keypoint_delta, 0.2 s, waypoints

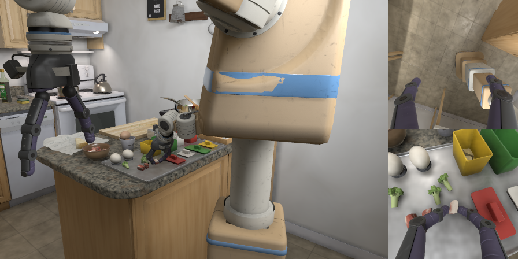R -152 446 1118, -28 84 47, 85 0 52, 15, tips 0 -15 146, 0 16 147. L -209 155 436, 0 100 0, 23 0 97, 126, tips 0 75 146, 0 -74 147. Base. Camera 1376, 0 27 96, 100 -1 0

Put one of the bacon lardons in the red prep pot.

R500495502512502505487502489t500508497i500488496 L500500500 B500500500
